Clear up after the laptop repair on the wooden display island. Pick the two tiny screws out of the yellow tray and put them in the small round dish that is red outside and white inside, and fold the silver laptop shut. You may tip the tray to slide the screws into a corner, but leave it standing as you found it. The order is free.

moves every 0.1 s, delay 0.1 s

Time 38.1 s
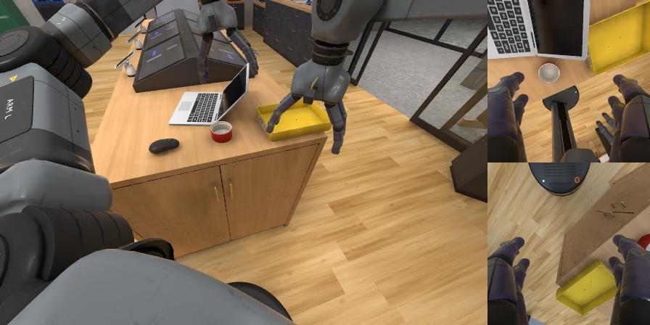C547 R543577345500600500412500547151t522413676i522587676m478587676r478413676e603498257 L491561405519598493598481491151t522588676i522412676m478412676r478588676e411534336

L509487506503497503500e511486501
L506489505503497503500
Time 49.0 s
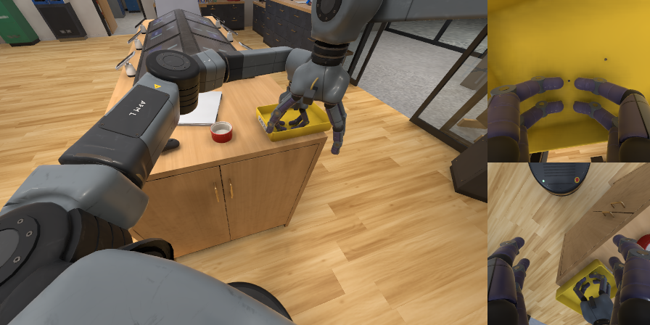C547 R543577345500600500412500547151t522413676i522587676m478587676r478413676e603498258 L551623410500600500600500503014t522516656i522483656m478483656r478517656e465546349

Lt500497500i500505500m500505500r500495500
Lt500497500i500505500m500504500r500496500
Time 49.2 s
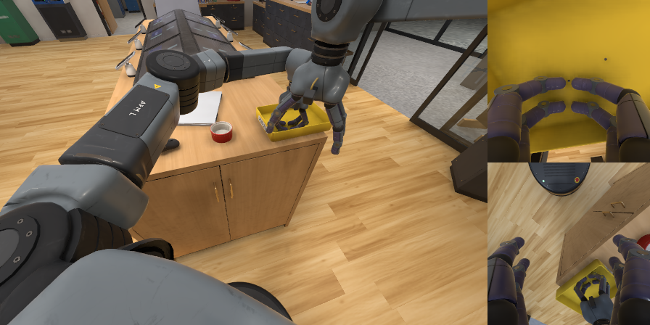C547 R543577345500600500412500547151t522413676i522587676m478587676r478413676e603498258 L551623410500600500600500503006t522512656i522487656m478487655r478513655e465546349

Lt500497500m500504500r500496500
Lt500497500i500505500m500504500r500496500
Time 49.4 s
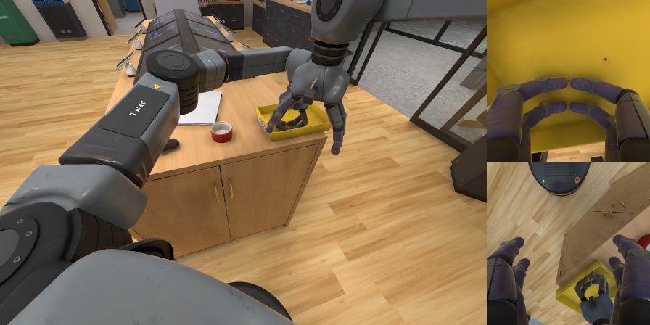C547 R543577345500600500412500547151t522413676i522587676m478587676r478413676e603498258 L551623410500600500600500503002t522511656i522489656m478489655r478511655e465546349

Lt500496501m500504501r500496501
Lt500501500i500501500m500501500r500499500
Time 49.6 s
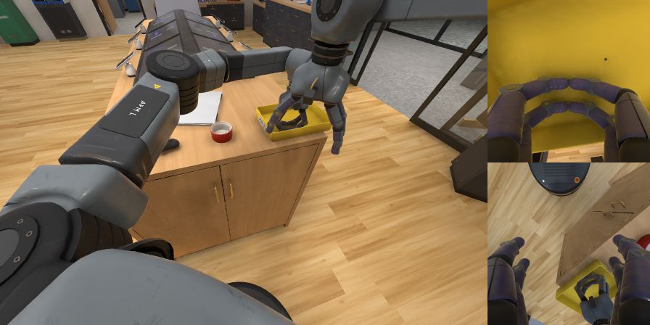C547 R543577345500600500412500547151t522413676i522587676m478587676r478413676e603498258 L551623410500600500600500503000t522509656i522491656m478491655r478509655e465546349

Lt500499498i500504497m500503498r500497498
hold
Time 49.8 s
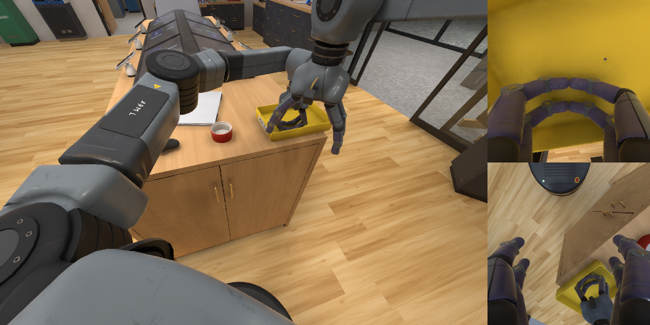C547 R543577345500600500412500547151t522413676i522587676m478587676r478413676e603498258 L551623410500600500600500503000t522508657i522491657m478492656r478508656e465546349

Lt500496498i500505497m500505497r500495497
Li500505498r500495498
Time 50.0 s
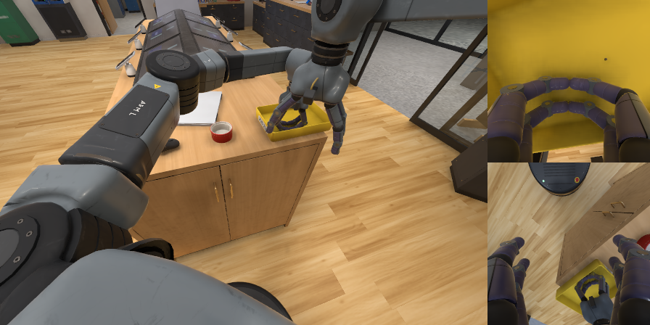C547 R543577345500600500412500547151t522413676i522587676m478587676r478413676e603498258 L551623410500600500600500503000t522509655i522492655m478492655r478508655e465546349

hold
Lm500504498
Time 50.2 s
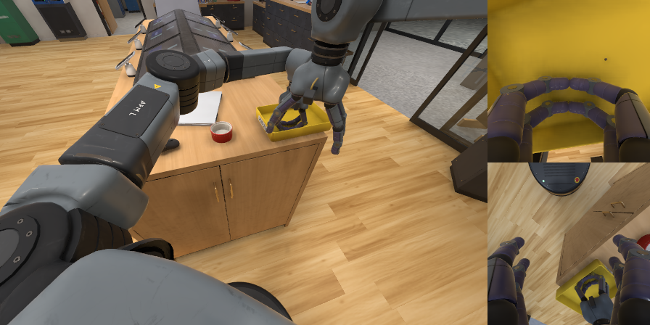C547 R543577345500600500412500547151t522413676i522587676m478587676r478413676e603498258 L551623410500600500600500503000t522509655i522492655m478492655r478507655e465546349

L499498500
L499495500
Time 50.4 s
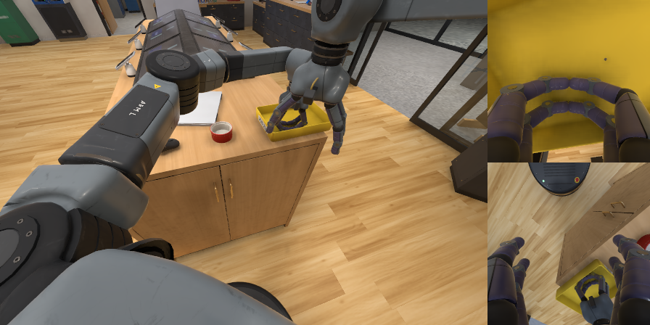C547 R543577345500600500412500547151t522413676i522587676m478587676r478413676e603498258 L551623410500600500600500503000t522509656i522492656m478492655r478507655e465546349

L500492500
L501490500
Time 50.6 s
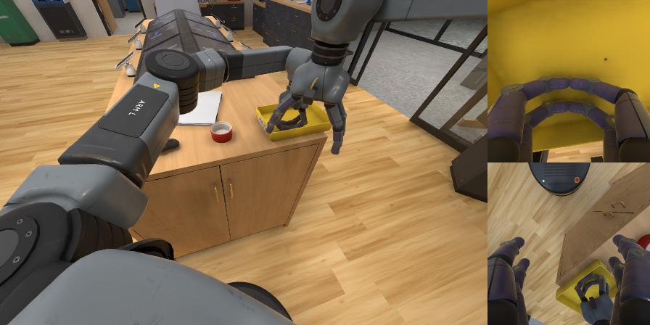C547 R543577345500600500412500547151t522413676i522587676m478587676r478413676e603498257 L551622410500600500600500503000t522509656i522492656m478492655r478507655e464545349

L501489500
L500490500
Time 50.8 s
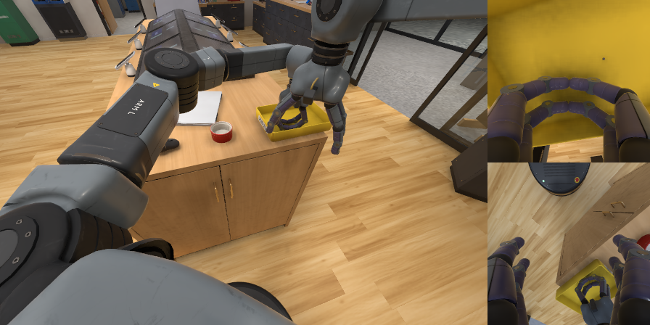C547 R543577345500600500412500547151t522413676i522587676m478587676r478413676e603498257 L551620410500600500600500503000t522509656i522492656m478492655r478507655e465545349

L499490500
L499490499
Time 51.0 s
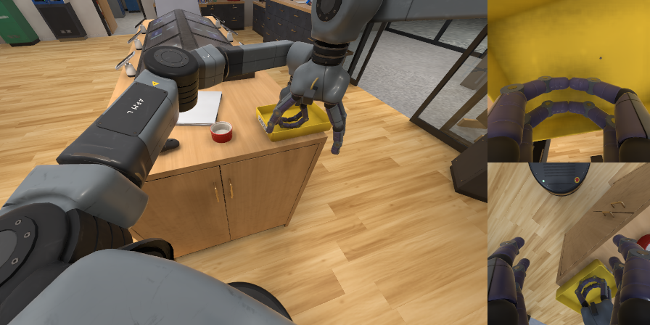C547 R543577345500600500412500547151t522413676i522587676m478587676r478413676e603498258 L551618410500600500600500503000t522509656i522492656m478492655r478507655e465544349

L500493499
hold
